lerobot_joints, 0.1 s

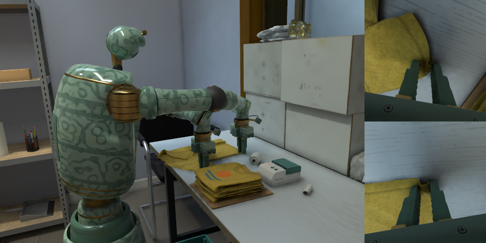R joints 104 2 -113 47 130 -85 60, 651 -58 764, 1 1 -100, 13 -99 -1, 16. L joints 85 -16 -88 77 106 -112 136, 407 -161 764, 0 0 -100, 12 -99 0, 19. Torso joints 194. Base. Camera -52 -1160 1228, 34 91 -24, 93 -37 -6
{"right_j1.pos": 103.9, "right_j2.pos": 2.2, "right_j3.pos": -112.9, "right_j4.pos": 47.1, "right_j5.pos": 129.6, "right_j6.pos": -85.1, "right_j7.pos": 60.1, "right_grip.pos": 15, "left_j1.pos": 85.1, "left_j2.pos": -15.7, "left_j3.pos": -88.4, "left_j4.pos": 76.8, "left_j5.pos": 106.2, "left_j6.pos": -112.4, "left_j7.pos": 135.6, "left_grip.pos": 17, "t1.pos": 194.4, "forward.pos": 0.0, "left.pos": 0.0, "turn_left.pos": 0.0}

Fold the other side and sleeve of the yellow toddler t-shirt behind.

{"right_j1.pos": 103.6, "right_j2.pos": 1.9, "right_j3.pos": -112.8, "right_j4.pos": 46.8, "right_j5.pos": 129.5, "right_j6.pos": -84.9, "right_j7.pos": 60.1, "right_grip.pos": 13, "left_j1.pos": 84.9, "left_j2.pos": -15.1, "left_j3.pos": -88.6, "left_j4.pos": 77.5, "left_j5.pos": 106.0, "left_j6.pos": -112.2, "left_j7.pos": 135.7, "left_grip.pos": 12, "t1.pos": 194.0, "forward.pos": 0.0, "left.pos": 0.0, "turn_left.pos": 0.0}
